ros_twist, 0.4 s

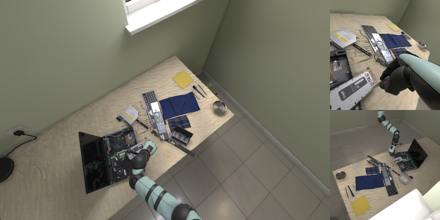R 396 8 871, 9 20 -98, 34 -93 -16, 0, tips 15 38 124, 21 54 125, 5 51 124, -12 43 55, -28 40 51. Base. Camera 246 -34 1777, 30 -22 -93, -59 -81 0

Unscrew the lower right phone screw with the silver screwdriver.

twist: {linear: {x: 0.000, y: 0.000, z: -0.014}, angular: {x: 0.00, y: 0.00, z: 0.00}}
gripper: {position: 0.000}
thumb: {thumb_x: 0.000, thumb_y: 0.000, thumb_z: 0.000}
index: {index_x: 0.000, index_y: 0.000, index_z: 0.000}
middle: {middle_x: 0.000, middle_y: 0.000, middle_z: 0.000}
ring: {ring_x: 0.000, ring_y: 0.000, ring_z: 0.000}
little: {little_x: 0.000, little_y: 0.000, little_z: 0.000}
cmd_vel: {linear: {x: 0.000, y: 0.000}, angular: {z: 0.000}}
